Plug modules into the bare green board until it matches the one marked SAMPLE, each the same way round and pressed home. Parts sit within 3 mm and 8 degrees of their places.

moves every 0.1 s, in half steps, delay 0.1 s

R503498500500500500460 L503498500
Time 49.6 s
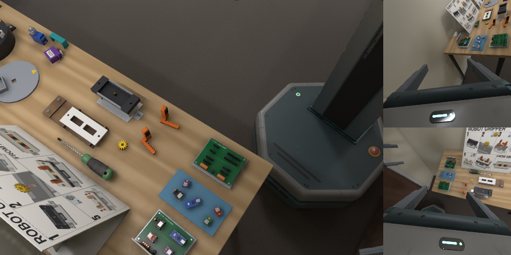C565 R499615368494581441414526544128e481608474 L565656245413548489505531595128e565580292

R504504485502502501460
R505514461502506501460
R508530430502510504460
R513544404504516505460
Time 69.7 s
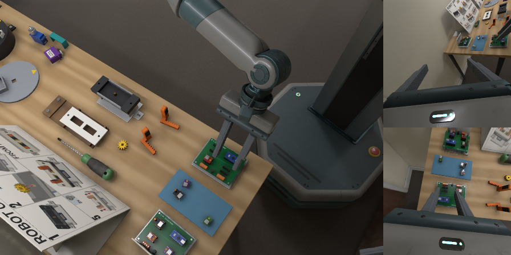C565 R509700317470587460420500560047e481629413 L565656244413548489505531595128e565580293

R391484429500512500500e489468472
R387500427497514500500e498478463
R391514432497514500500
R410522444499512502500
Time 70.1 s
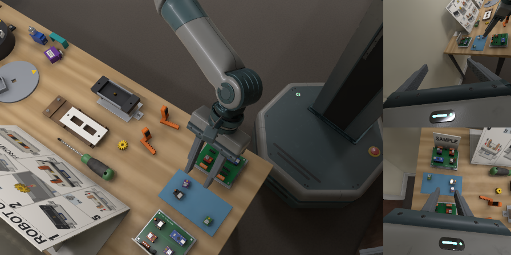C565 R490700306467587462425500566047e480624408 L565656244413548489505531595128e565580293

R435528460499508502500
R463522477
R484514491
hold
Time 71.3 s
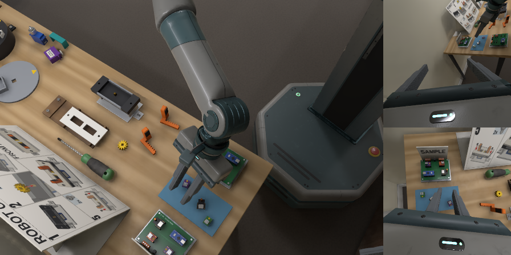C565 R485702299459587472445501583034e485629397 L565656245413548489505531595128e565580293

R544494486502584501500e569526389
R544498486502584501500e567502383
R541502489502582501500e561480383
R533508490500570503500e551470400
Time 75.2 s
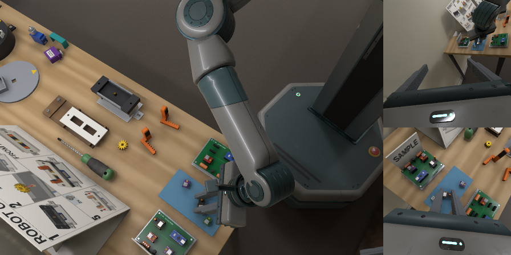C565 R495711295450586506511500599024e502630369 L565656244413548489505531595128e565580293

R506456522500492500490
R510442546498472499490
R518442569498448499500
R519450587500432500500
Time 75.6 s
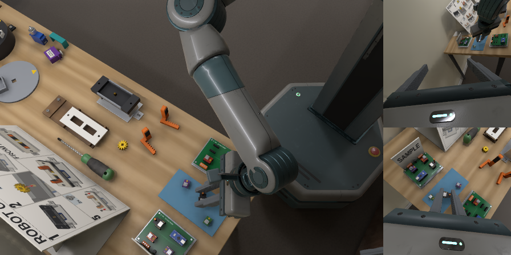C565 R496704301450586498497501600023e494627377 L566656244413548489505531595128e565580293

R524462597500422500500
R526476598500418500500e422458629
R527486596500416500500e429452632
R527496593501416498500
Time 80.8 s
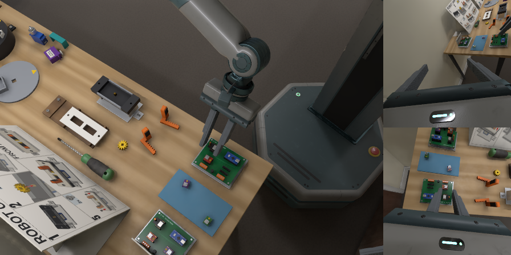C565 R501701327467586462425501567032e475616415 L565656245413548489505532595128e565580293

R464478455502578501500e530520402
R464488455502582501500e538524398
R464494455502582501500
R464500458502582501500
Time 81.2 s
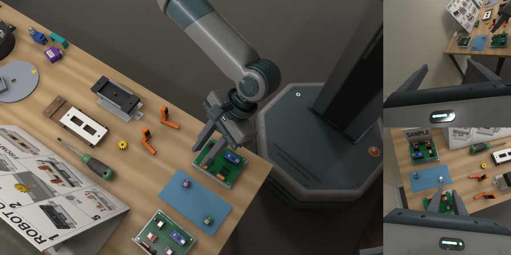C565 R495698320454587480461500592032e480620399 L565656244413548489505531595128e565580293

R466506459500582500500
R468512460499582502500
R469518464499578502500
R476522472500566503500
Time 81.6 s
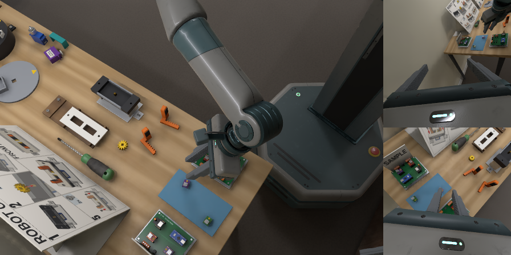C565 R489700312451587504508500600032e489625384 L565656244413548489505531595128e565580293

R483524482502548501500
R490516490499528502500
R495508496
hold
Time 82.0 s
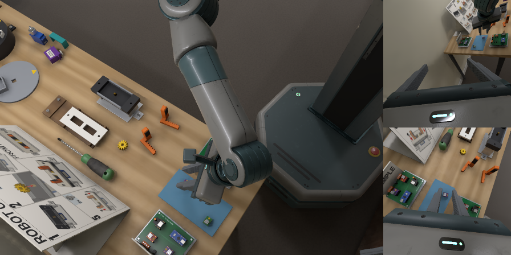C565 R486703309453587517534499594032e495628378 L565656244413548489505531595128e565580293

hold
R502498501500500500500
hold
hold
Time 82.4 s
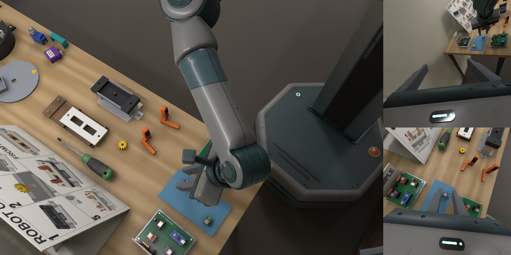C565 R486704309453587517535500594032e495628378 L565656244413548489505531595128e565580293

R502508501
R499518502
R499528502
R499532502
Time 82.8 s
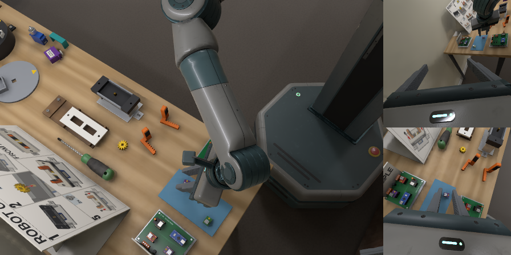C565 R485706309453587518535500594032e496629377 L565656244413548489505531595128e565580293

R500528503
R502520501
hold
R502504501
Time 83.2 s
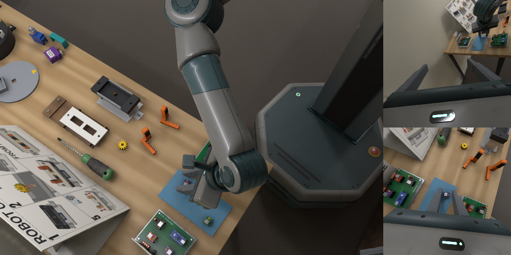C565 R485711309453587518535500594032e497631377 L565656244413548489505531595128e565580293

hold
hold
hold
R502498501500500500497
hold
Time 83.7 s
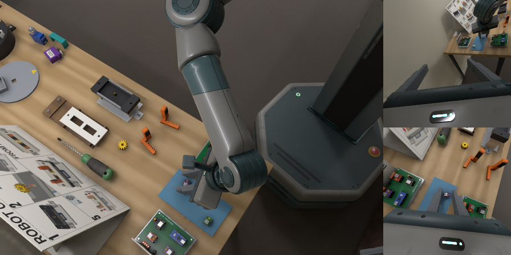C565 R485711309453587518535500594031e497631377 L565656244413548489505531595128e565580293

R502498501502500501497
hold
R502496501500500500497
hold
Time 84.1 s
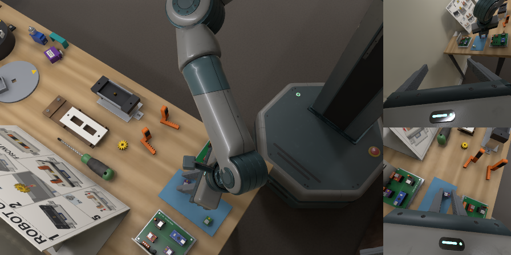C565 R485711309453586518535499594023e497631377 L565656244413548489505531595128e565580293

R500498503500500500497
hold
R502498501500500500497
hold
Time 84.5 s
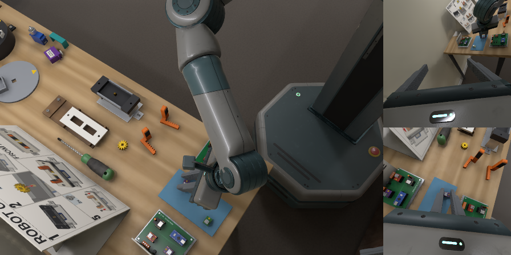C565 R485711309453586518535499594020e497631377 L565656244413548489505531595128e565580293

hold
hold
R508476503500498500490
R516456505500490500490
R530442507499468502490
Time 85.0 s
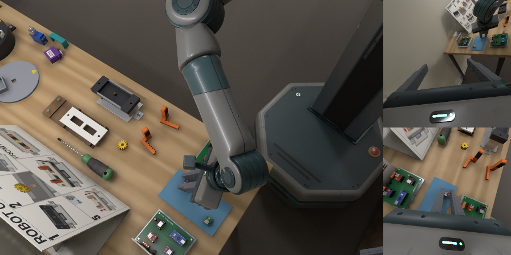C565 R486708309453587517533499594019e496630377 L565656244413548489505531595128e565580293

R543444513499444502500e457466537
R552454514500428500500
R556466515501422498500
R556476515501420498500
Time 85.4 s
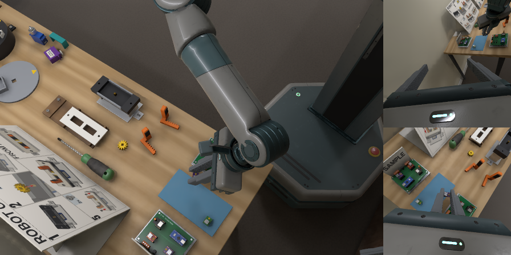C565 R494700311449586499498500600019e489624385 L565656244413548489505531595128e565580292

R557486514501418498500
R557490514500418500500e463472552
R557496514500418500500e464470553
R555502514501418498500e466470555
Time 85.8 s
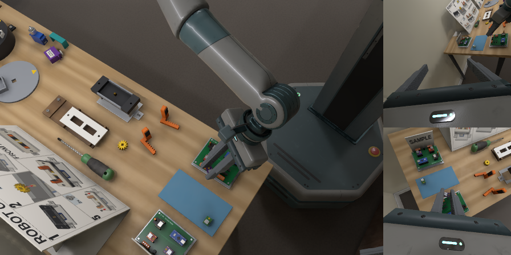C565 R503698313455586476453500588019e483620393 L565656244413548489505531595128e565580293

R550508513500420497500e469472557
R540514510500434497500
R531518509498450499500
R519514505500470500500
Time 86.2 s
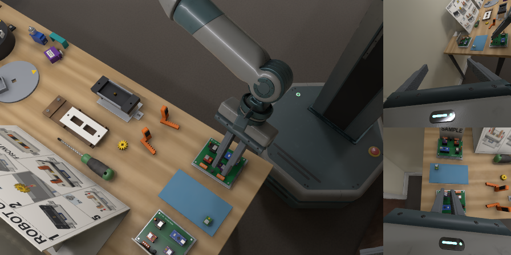C565 R510700314468586461422500563019e478617402 L565656245413548489505531595128e565580293

hold
hold
hold
hold
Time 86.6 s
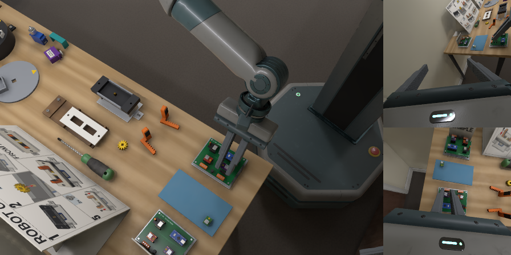C565 R511702314471586459419500558019e478617403 L565656244413548489505531595128e565580293

R500506500
R501514498
R503518500
R503518500
R503516502
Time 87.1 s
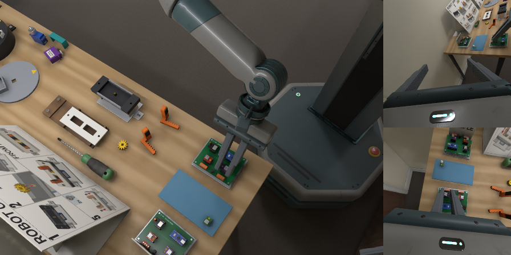C565 R511704314471586459419500558019e479618403 L565656244413548489505531595128e565580293

R503516502
R502516501
R502518501501500498500
R502520501
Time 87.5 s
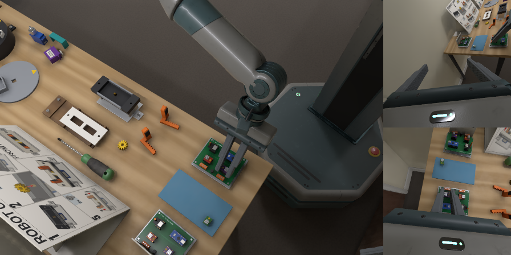C565 R511706314471586459419500558019e479620403 L565656245413548489505532595128e565580293

R502520501
hold
hold
R502506501e499496494
R502500501
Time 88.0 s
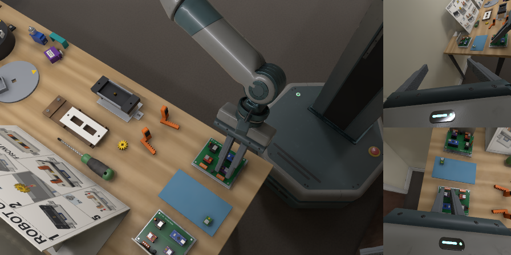C565 R511707314471586459419501558019e479620403 L565656245413548489505531595128e565580293

R502496501
R502494501
hold
hold
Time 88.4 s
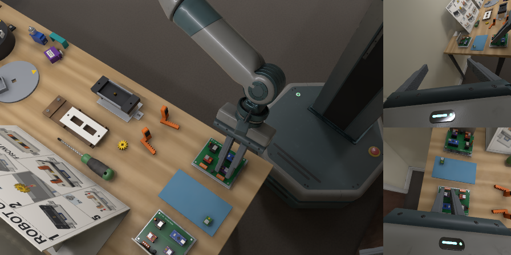C565 R511707314472587459419501558019e479619403 L565656244413548489505531595128e565580293

R502496501499500502526
hold
R502498501
hold
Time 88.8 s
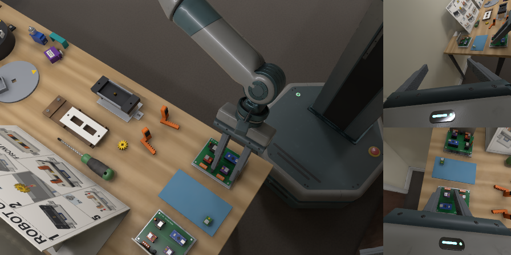C565 R511707314471587459419501558045e479619403 L565656244413548489505531595128e565580293

hold
hold
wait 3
R502478501
R503456502
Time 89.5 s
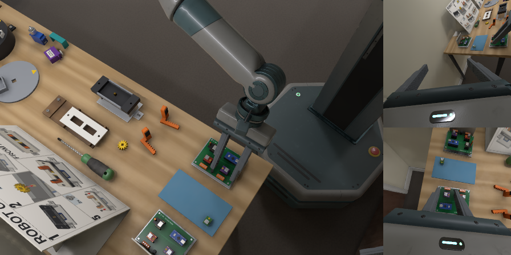C565 R511707314471587459419500558045e479619403 L565656244413548489505531595128e565580293

R505424504e484454498
R511402508e481442495
R523386515e480434493
R538386526
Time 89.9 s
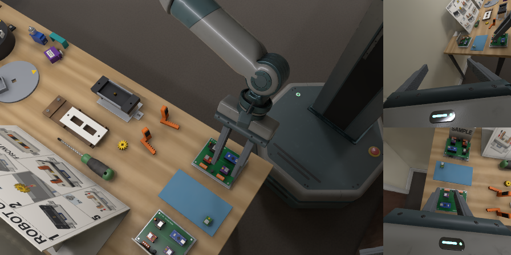C565 R512694315471586459419501558045e476611403 L565656244413548489505531595128e565580293

R546398532
R546420535
R535450527
hold
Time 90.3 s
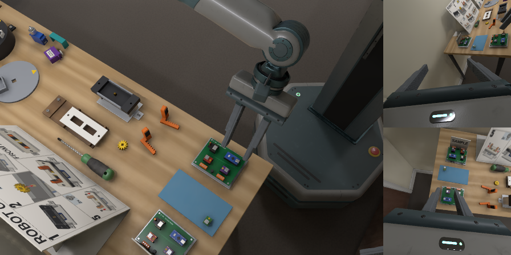C565 R519679320471586459419501558045e475605401 L565656244413548489505531595128e565580293

hold
hold
hold
hold
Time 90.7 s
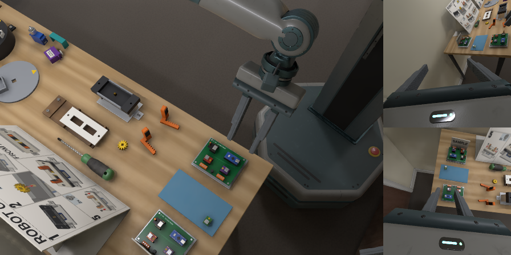C565 R520677321471586459419500558045e475605401 L565656244413548489505531595128e565580293

hold
hold
hold
hold
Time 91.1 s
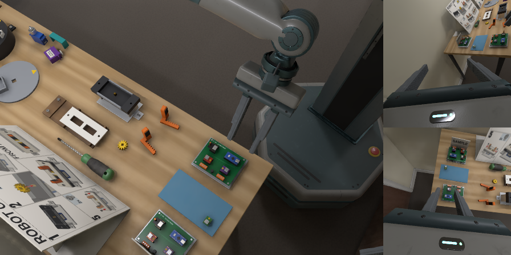C565 R520677321471587459419500558045e475605401 L565656244413548489505531595128e565580293

hold
hold
